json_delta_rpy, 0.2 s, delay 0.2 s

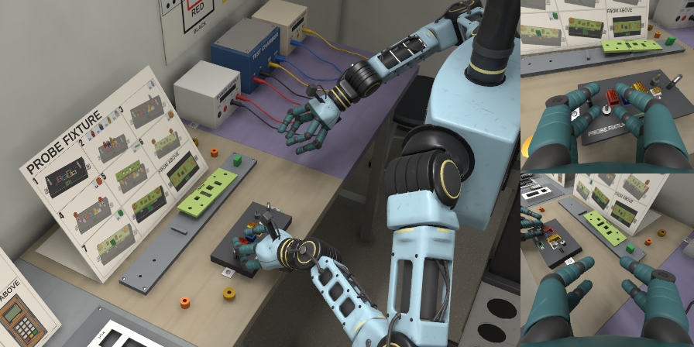R 456 -84 113, 52 63 -57, 77 -64 0, 33, tips 19 -25 131, 19 24 131, -19 29 129, -19 -30 129. L 411 212 48, 84 -22 -49, -25 -97 0, 19, tips 19 17 131, 19 -17 131, -19 -17 131, -19 17 131. Base. Camera -65 999 1080, 36 -65 -67, -87 -49 0

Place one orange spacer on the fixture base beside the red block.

{"left": {"position": {"x": 1.8, "y": 5.8, "z": 24.4}, "grip": 0.16}}
